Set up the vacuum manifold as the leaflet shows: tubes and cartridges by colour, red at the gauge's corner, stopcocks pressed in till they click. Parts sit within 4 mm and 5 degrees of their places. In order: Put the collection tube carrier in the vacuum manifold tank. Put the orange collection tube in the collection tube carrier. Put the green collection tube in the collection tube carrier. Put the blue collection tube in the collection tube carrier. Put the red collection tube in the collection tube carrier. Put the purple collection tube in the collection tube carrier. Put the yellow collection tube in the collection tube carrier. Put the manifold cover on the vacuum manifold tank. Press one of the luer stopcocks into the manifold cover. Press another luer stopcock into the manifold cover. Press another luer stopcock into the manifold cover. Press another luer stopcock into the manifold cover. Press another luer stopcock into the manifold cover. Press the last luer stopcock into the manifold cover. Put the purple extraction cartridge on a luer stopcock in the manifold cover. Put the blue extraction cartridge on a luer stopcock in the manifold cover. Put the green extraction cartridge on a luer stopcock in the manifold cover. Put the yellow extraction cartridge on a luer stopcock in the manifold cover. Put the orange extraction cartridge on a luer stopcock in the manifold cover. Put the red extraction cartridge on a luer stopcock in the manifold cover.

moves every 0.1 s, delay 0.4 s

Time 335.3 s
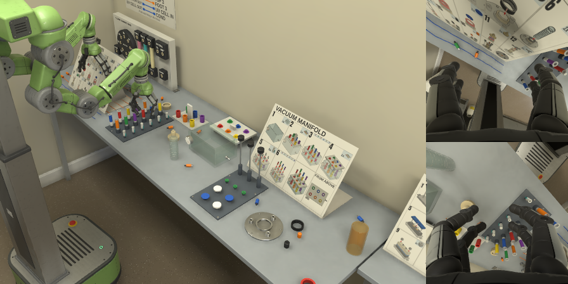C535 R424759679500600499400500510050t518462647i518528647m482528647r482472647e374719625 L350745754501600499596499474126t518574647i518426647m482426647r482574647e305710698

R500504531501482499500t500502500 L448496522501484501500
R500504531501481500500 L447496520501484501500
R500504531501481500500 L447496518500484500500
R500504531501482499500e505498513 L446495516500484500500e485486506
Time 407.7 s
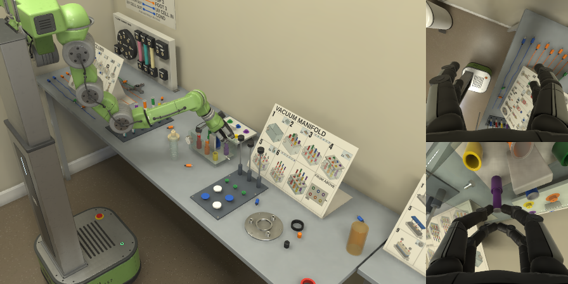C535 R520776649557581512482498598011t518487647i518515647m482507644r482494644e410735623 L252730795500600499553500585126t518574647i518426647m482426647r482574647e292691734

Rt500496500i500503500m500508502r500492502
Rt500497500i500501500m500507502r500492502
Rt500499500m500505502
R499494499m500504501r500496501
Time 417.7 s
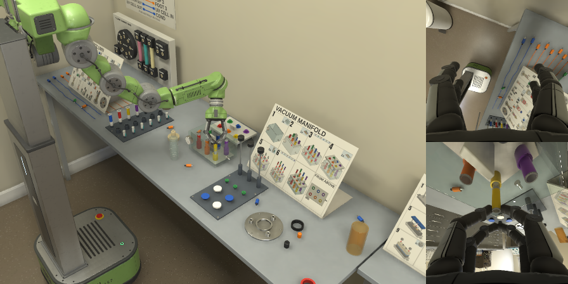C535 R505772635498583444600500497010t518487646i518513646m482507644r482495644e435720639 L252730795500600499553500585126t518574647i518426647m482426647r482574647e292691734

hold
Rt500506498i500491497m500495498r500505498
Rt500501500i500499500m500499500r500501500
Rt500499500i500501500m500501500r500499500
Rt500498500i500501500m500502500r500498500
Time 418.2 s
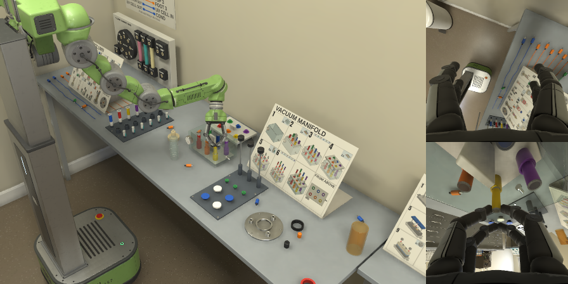C535 R504775635498583444600500497010t518487646i518513646m482507644r482495644e435721639 L252730795500600499553500585126t518574647i518426647m482426647r482574647e292691734

Rt500498499i500502499m500502499r500498499
Rt500497500i500502500m500503500r500497500
Rt500497500i500504500m500503500r500497500
Rt500498500m500505501r500493501
Rm500506502r500492502
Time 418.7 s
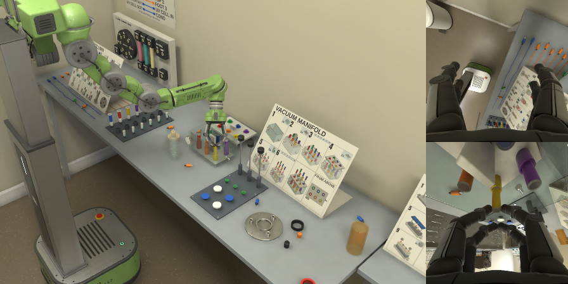C535 R505775635498583444600500497014t518484647i518515647m482508644r482493644e435721639 L252730795500600499553500585126t518574647i518426647m482426647r482574647e292691734

Rm500506502r500493502
R500497499m500505502r500495502
R500491499r500497501
R500484498
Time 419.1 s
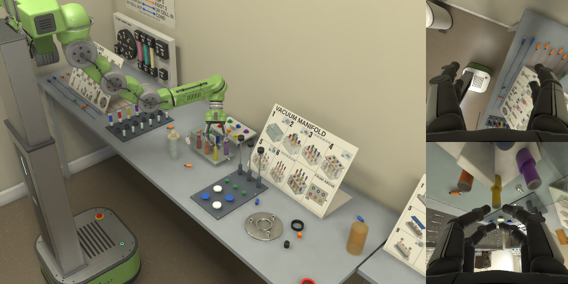C535 R504775635498583444600500497020t518482647i518518647m482512644r482489644e435721639 L252730795500600499553500585126t518574647i518426647m482426647r482574647e292691734

R499479498m500501500
R499479498r500499500
R500484499m500501500
R500491499
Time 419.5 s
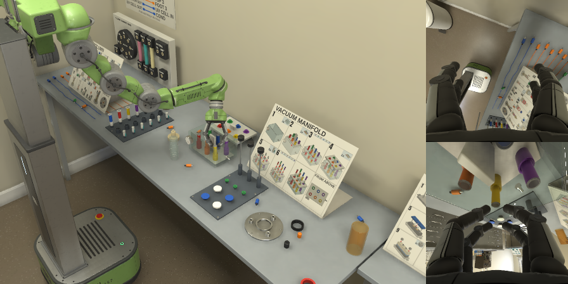C535 R505772635498583444600500497021t518482646i518519647m482518646r482483646e435720639 L252730795500600499553500585126t518574647i518426647m482426647r482574647e292691734

hold
hold
hold
hold
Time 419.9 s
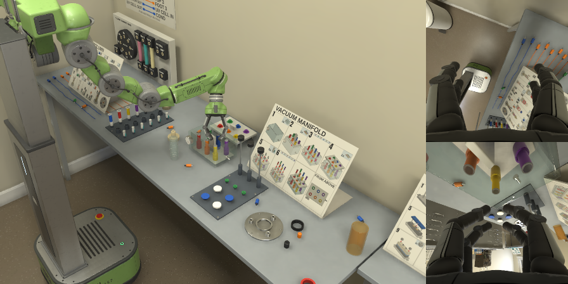C535 R505765635499583444600500497021t518482646i518519647m482518646r482482646e435719639 L251730795500600499553500585126t518574647i518426647m482426647r482574647e292691734

B505500500
B516501500
B529502500
B539503500
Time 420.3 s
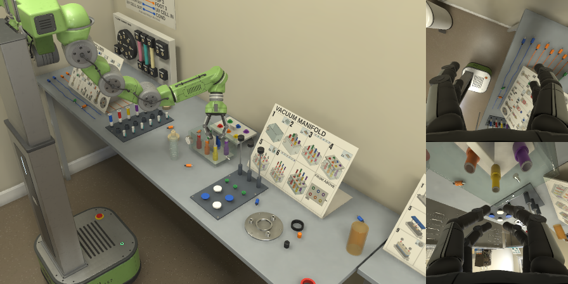C535 R505765635498583444600500497021t518482646i518519647m482519646r482482646e435719639 L252730795500600499553500585126t518574647i518426647m482426647r482574647e292691734

B543503500
B542503499
B534502499
B521501500
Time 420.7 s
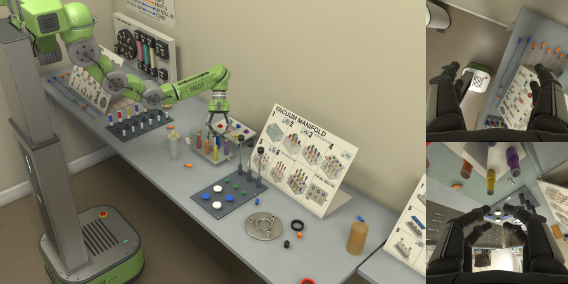C535 R511764641499583445600500497021t518482646i518519647m482519646r482482646e443719646 L258730801501600500553500585126t518574647i518426647m482426647r482574647e300691741

hold
hold
hold
hold
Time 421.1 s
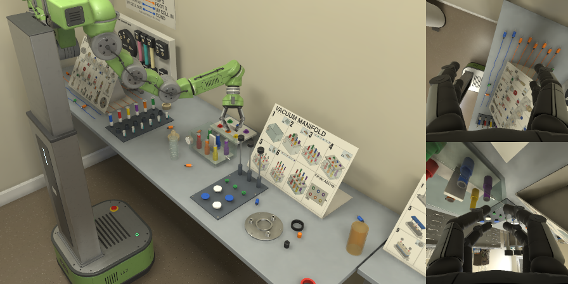C535 R525766653498583444600501497021t518482646i518519647m482519646r482482646e453719656 L272730813500600499553501584126t518574647i518426647m482426647r482574647e311691751

hold
hold
hold
hold
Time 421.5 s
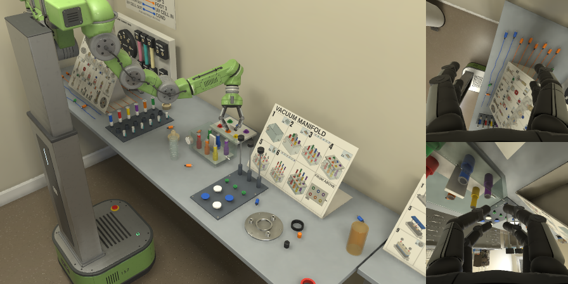C535 R522764650499583445600499497021t518482646i518519647m482519646r482482646e453720655 L268730810501600500553500585126t518574647i518426647m482426647r482574647e310691751

hold
hold
R500500507
R502503517501498500500
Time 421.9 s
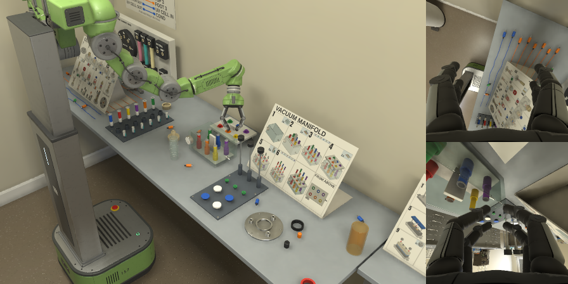C535 R523765652498583444600500497021t518482646i518519647m482519646r482482646e454719656 L271730812500600499553501585126t518574647i518426647m482426647r482574647e311691751

R503503518505493501500
R502504514510489502500
R502503513512486501500
R502503513512485501500
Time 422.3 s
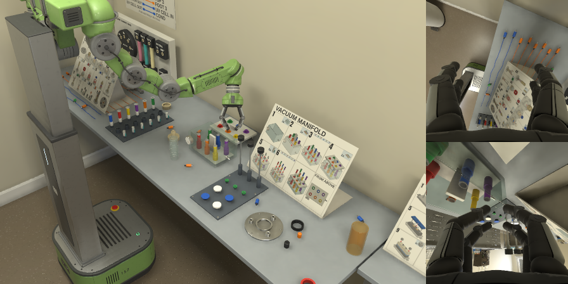C535 R523765653498583444600500497021t518482646i518519647m482519646r482482646e454719656 L270730811500600500553500585126t518574647i518426647m482426647r482574647e311691751

R502503516512485501500
R503504518512486502500
R503506520512486503500
R504505521511486504500
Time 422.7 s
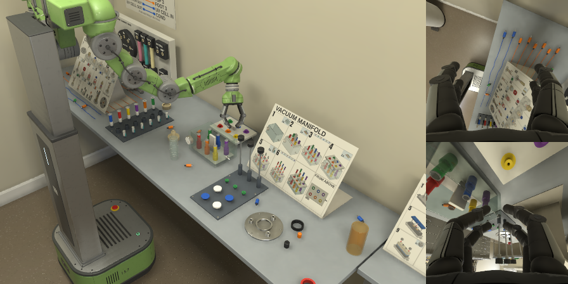C535 R524767662506591458599501517021t518482646i518519647m482519646r482482646e451721656 L270730812500600499553500585126t518574647i518426647m482426647r482574647e311691751

R505505521511486505500
R505505519511486505500
R504505516511486505500
R503505514511486505500
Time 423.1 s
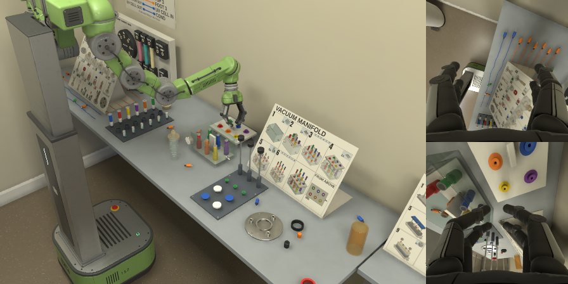C535 R526769671509596475593501537021t518482646i518519647m482519646r482482646e451722655 L270730812500600499553500585126t518574647i518426647m482426647r482574647e311691751

R503505515510487505500
R503506516508490504500
R503507514505493502500
R501508511503496501500
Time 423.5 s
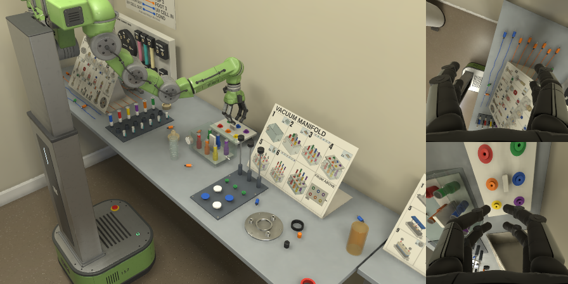C535 R528771679505599489585501553021t518482646i518519647m482519646r482482646e453720655 L270730812500600499553500585126t518574647i518426647m482426647r482574647e311691751

R500505506
R500501501501500500500
hold
hold
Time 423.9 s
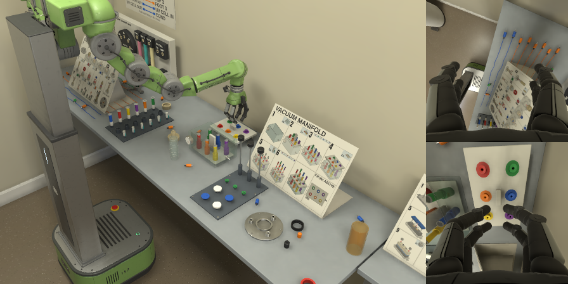C535 R529775686500600500576500565021t518482646i518519647m482519646r482482646e457717656 L270730812500600499553500585126t518574647i518426647m482426647r482574647e311691751

hold
hold
hold
L500499499
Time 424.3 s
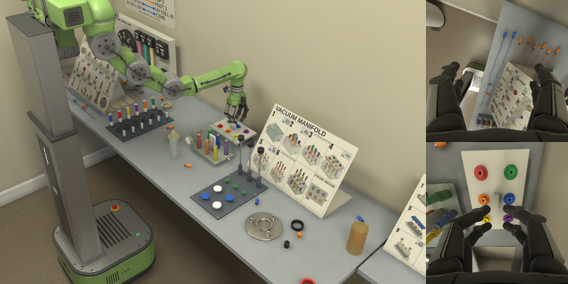C535 R529775687500600500576500565021t518482646i518519647m482519646r482482646e457716657 L270730812500600499553500585126t518574647i518426647m482426647r482574647e311691751

R499500499t500498500i500502499m500502500r500498500
R500506499
R500513499i500502500
R500520498
R500523499500500500500
R500519499
R500512499
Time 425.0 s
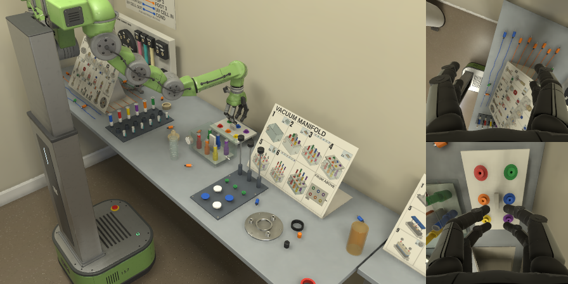C535 R529776687500600500576500565023t518480646i518520646m482520646r482480646e457717657 L270730812500600499553500585126t518574647i518426647m482426647r482574647e311691751

R500506499
hold
hold
hold
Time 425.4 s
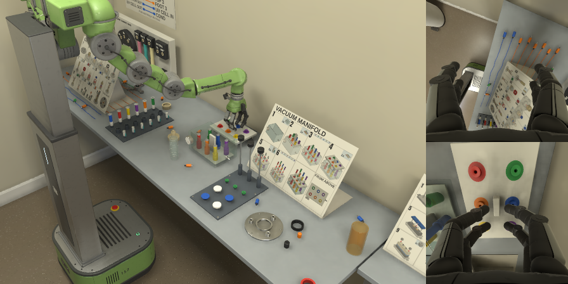C535 R529785687500600500576500564025t518480646i518521647m482521646r482480646e458716657 L270730812500600499553500585126t518574647i518426647m482426647r482574647e311691751

hold
hold
hold
Rt500504500i500496500m500495500r500505500
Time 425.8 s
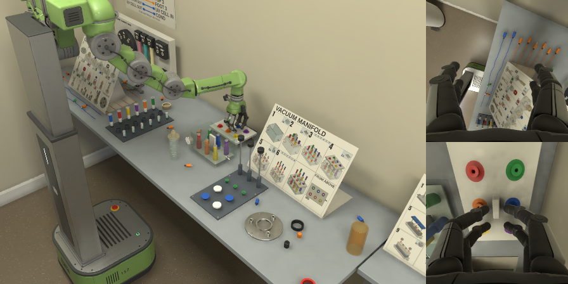C535 R529787687500600500576500564024t518480646i518519646m482521646r482480646e458716657 L270730812500600499553500585126t518574647i518426647m482426647r482574647e311691751

hold
Rt500504500i500496500
Rt500504500i500496500m500495500r500505500
Rt500504500i500496500m500495500r500505500
Rt500504500i500496500m500495500r500505500
Rt500502500i500496500m500495500r500505500
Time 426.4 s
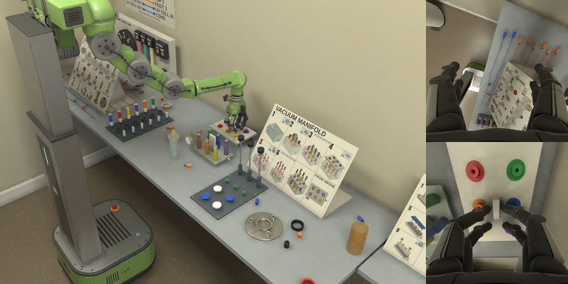C535 R529787687500600500576500564016t518483646i518516646m482516646r482484647e458716657 L270730812500600499553500585126t518574647i518426647m482426647r482574647e311691751

Rt500499500i500496500m500495500r500505500
Ri500501500m500495500r500505500
Ri500501500m500495500r500505500
Rt500507498i500491497m500493497r500508497
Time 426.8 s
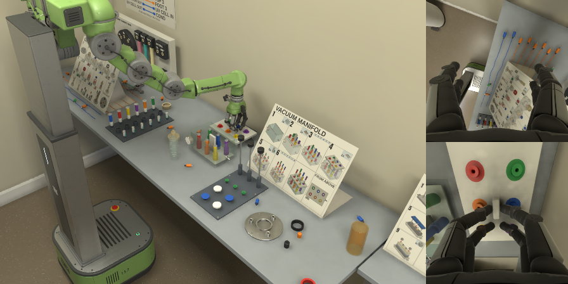C535 R529787687500600500576500564010t518486647i518512647m482511647r482489647e458716657 L270730812500600499553500585126t518574647i518426647m482426647r482574647e311691751

Rt500519491i500473486m500476486r500524486
Rt500529483i500460473m500463472r500537472
Rt500531481i500457468m500460468r500540468
R500494498
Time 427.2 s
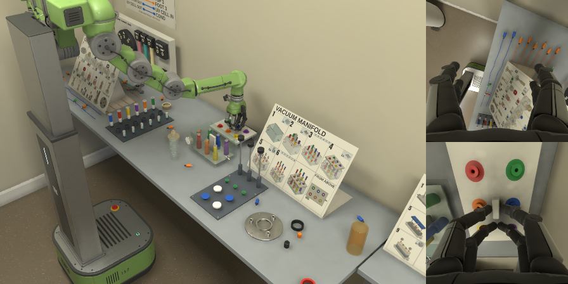C535 R529787687500600500576500564010t518486647i518512647m482507647r482493647e458716657 L270730812500600499553500585126t518574647i518426647m482426647r482574647e311691751

R500487498
R500476499
R499466498
R496458494
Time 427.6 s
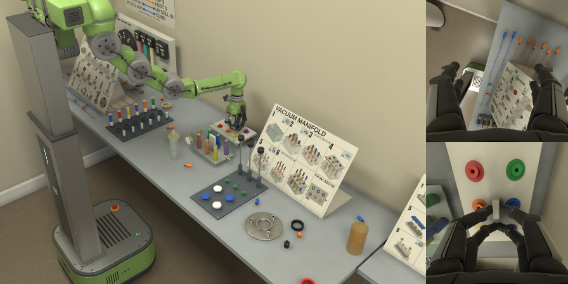C535 R529787687500600500576500564005t518488646i518510646m482505645r482495645e458717657 L270730812500600499553500585126t518574647i518426647m482426647r482574647e311691751

R491453487
R485457478
R479465468
R474476461
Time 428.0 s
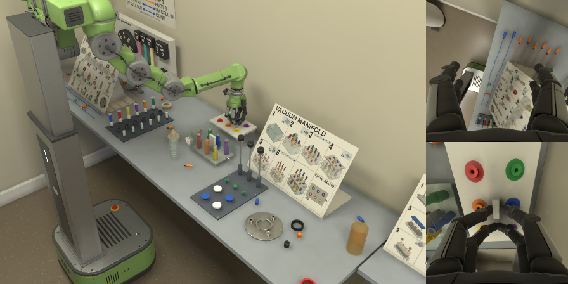C535 R528774686500600500576500565005t518488646i518510646m482505645r482495645e457717656 L270730812500600499553500585126t518574647i518426647m482426647r482574647e311691751

R471484458
R470490457
R470492456
R472495459
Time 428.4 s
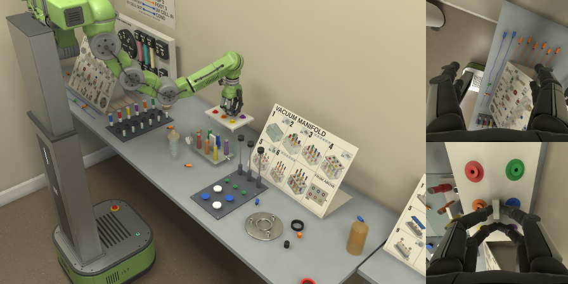C535 R520759674501600500576499565005t518488646i518510646m482505645r482495645e451721650 L270730812500600499553500585126t518574647i518426647m482426647r482574647e311691751

R476499464
R484505475
R493509487
R499509496
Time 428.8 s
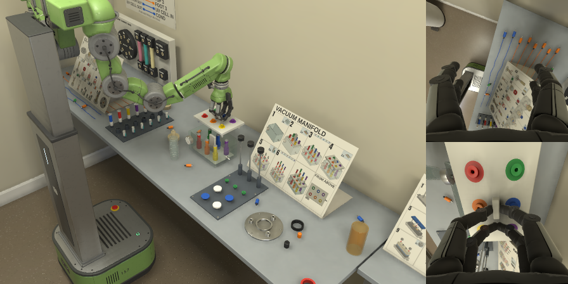C535 R510756659501600501576499565005t518488646i518510646m482505645r482495645e441723643 L270730811500600499553500585126t518574647i518426647m482426647r482574647e311691751

R500505499
hold
hold
hold
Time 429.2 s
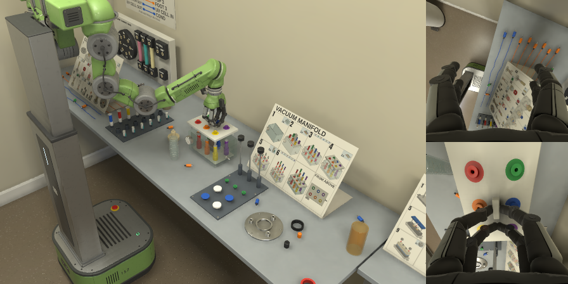C535 R504759651500600500576500565005t518488646i518510646m482505645r482495645e433724639 L270730811500600499553500585126t518574647i518426647m482426647r482574647e311691751

hold
hold
hold
hold
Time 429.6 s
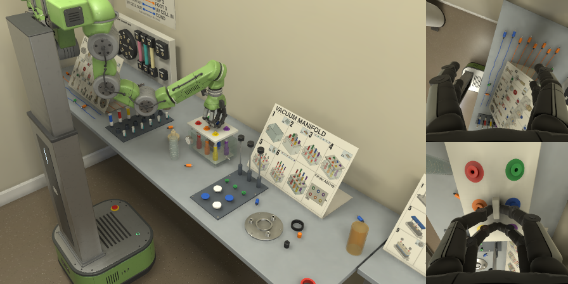C535 R504760651500600500576500564005t518488646i518510646m482505645r482495645e433724639 L270730812500600499553500585126t518574647i518426647m482426647r482574647e311691751

R500499499
hold
hold
R499499499
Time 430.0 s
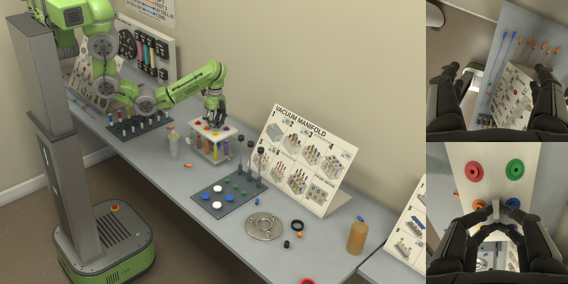C535 R504760651500600500576500564005t518488646i518510646m482505645r482495645e433724639 L270730812500600499553500585126t518574647i518426647m482426647r482574647e311691751

hold
hold
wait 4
R500501499501501500500
R501503499502502500500
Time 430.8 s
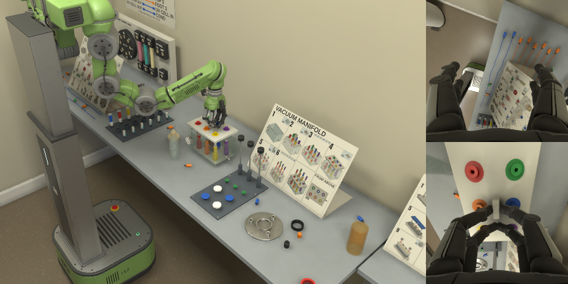C535 R504760651500600500576500564005t518489646i518510646m482505645r482495645e433724639 L270730812500600499553500585126t518574647i518426647m482426647r482574647e311691751

R501506499
R500509499e497504500
R499511499e496503500
R499512499e496503500
R500511499e496503500
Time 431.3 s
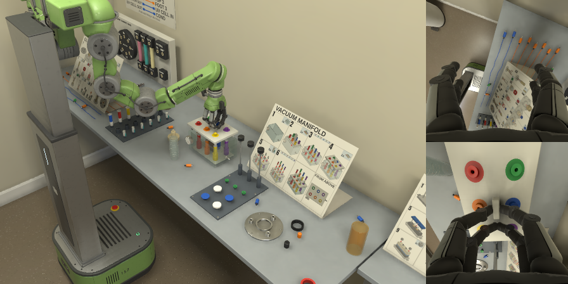C535 R504761651500600501578499563005t518489646i518510646m482505645r482495645e433726638 L270730812500600499553500585126t518574647i518426647m482426647r482574647e311691751

R500508499
R499504499
hold
hold
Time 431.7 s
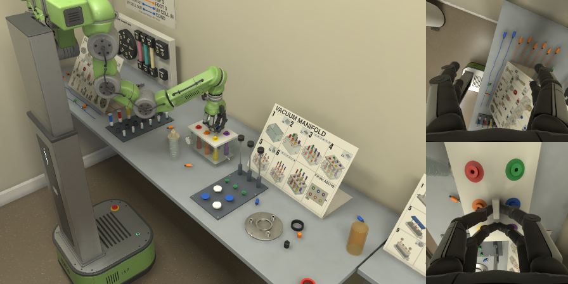C535 R504767651500600501578499563005t518488646i518510646m482505645r482495645e432727638 L270730812500600499553500585126t518574647i518426647m482426647r482574647e311691751

hold
R500500499500500499500t500516492i500476487m500478487r500522487
Rt499500500i500499500m500499500r500501500
R500499499500500500500t500499500i500501500m500501500r500499500
Rt500499500i500501500m500501500r500499500
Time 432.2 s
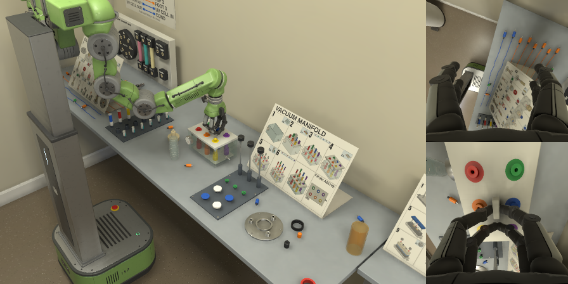C535 R504768651500600501578499563005t518489646i518510646m482505645r482495645e432728638 L270730812500600499553500585126t518574647i518426647m482426647r482574647e311691751

Rt500499499i500501499m500501499r500499499
Rt500498499i500502499m500502499r500498499
Rt501494500i500506500m500509500r500491500
Rt501493501i500506500m500510501r500490501
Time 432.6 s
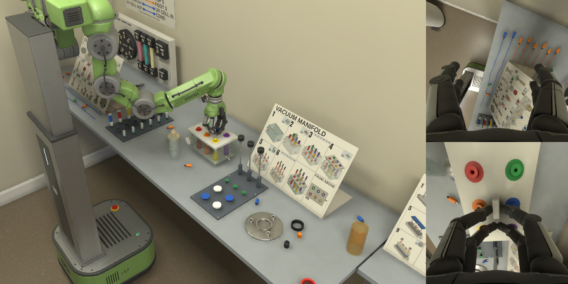C535 R504768651501600501578499563010t518486646i518512647m482507646r482493646e432728638 L270730812500600499553500585126t518574647i518426647m482426647r482574647e311691751

Rt501496501i500505501
Rt500500501m500505501r500495501
R499495499
R499485499
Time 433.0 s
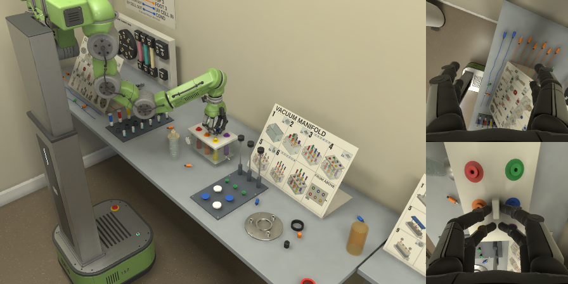C535 R505768651501600501578499563019t518481646i518516646m482513645r482487646e432728638 L270730812500600499553500585126t518574647i518426647m482426647r482574647e311691751

R500479499t500501500
R500479498
R499485498
hold
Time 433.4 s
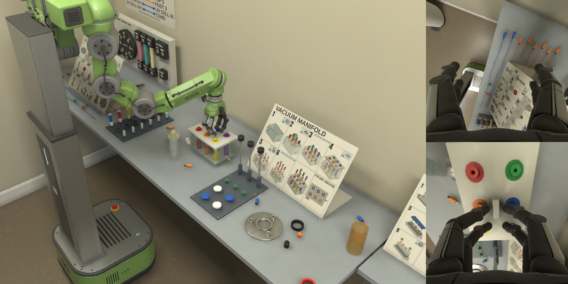C535 R504765651501600501578499563021t518481647i518518647m482518646r482482646e432727638 L270730812500600499553500585126t518574647i518426647m482426647r482574647e311691751

hold
R500500499
hold
B496500500
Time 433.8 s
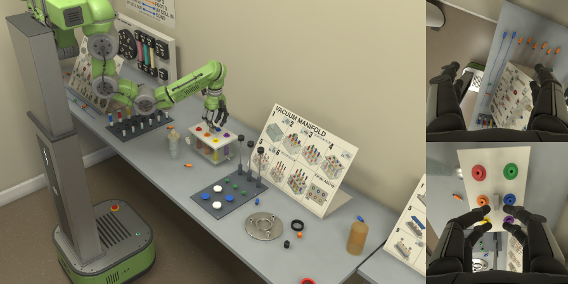C535 R504759651501600501578499563021t518481647i518518647m482518646r482482647e433723638 L270730812500600499553500585126t518574647i518426647m482426647r482574647e311691751

B485499500
B470499499
B456499499
B447498499
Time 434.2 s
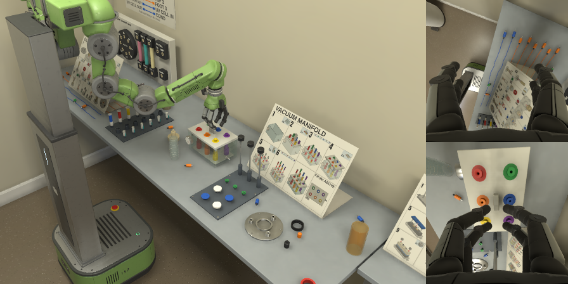C535 R504759651501600501578499563021t518482647i518518647m482518646r482482647e433723638 L270730812500600499553500585126t518574647i518426647m482426647r482574647e310691751

B444498499
B448498498
B459499499
B475499499
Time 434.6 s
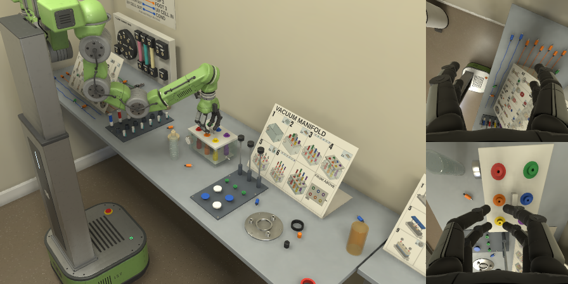C535 R492759640500600501578499563021t518482647i518518647m482518646r482482647e419723627 L258730801500600499554501584126t518574647i518426647m482426647r482574647e298691740

B491500500
hold
hold
hold
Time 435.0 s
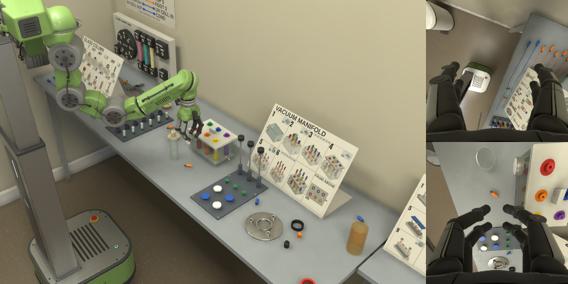C535 R476758626501600502578498563021t518482647i518518647m482518646r482482647e407723615 L243730788501600500554499584126t518574647i518426647m482426647r482574647e285691729

hold
hold
hold
hold
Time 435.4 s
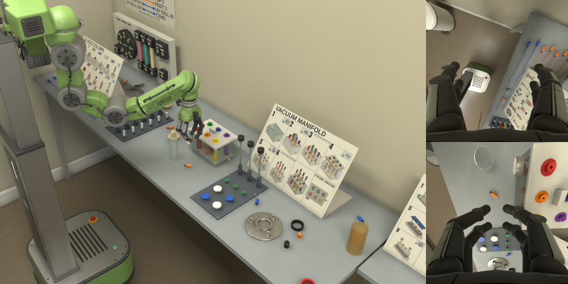C535 R479760628500600501578499563021t518482647i518518647m482518646r482482647e407723615 L246730790500600499554501584126t518574647i518426647m482426647r482574647e285691729

hold
hold
R500500501
R496501508
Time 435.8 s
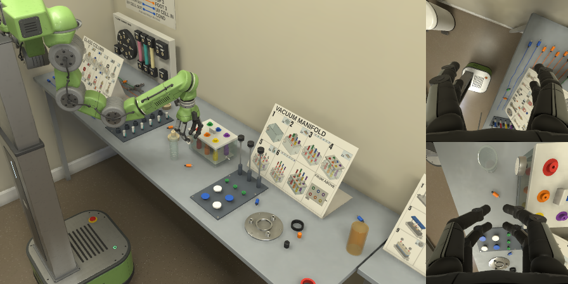C535 R477759627501600501578498563021t518482647i518518647m482518646r482482647e406723615 L244730789501600500554500584126t518574647i518426647m482426647r482574647e285691729

R493503516500499500500e496500505
R492504521500494499500
R494503523500488499500
R495503522500483499500
